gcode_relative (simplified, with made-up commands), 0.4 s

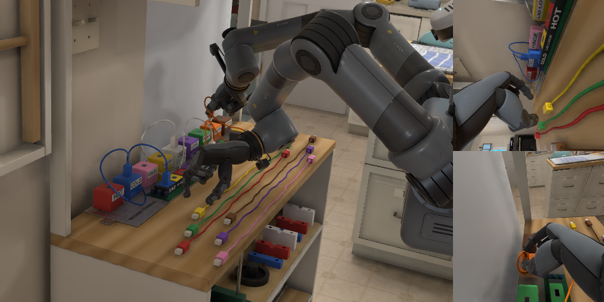R 648 -299 89, 64 -8 -77, -34 -92 -19, 2, tips 15 34 123, 25 60 124, 6 44 66, -13 42 58. L 531 150 49, 7 77 -64, -96 -11 -24, 18, tips 16 -22 123, 26 -70 124, 6 -44 75, -13 -40 66. Base. Camera 162 1356 607, 24 -91 -34, -95 -28 8

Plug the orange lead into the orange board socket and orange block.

T1 G91 G1 X0.5 Y-2.9 Z-14.6 A0.0 B0.0 C0.0 S0.0
T1 M100 (middle) 0.0 0.5 -0.9
T1 M100 (ring) 0.0 0.7 -1.1
T2 G91 G1 X0.0 Y0.0 Z0.0 A0.0 B0.0 C0.0 S18.4
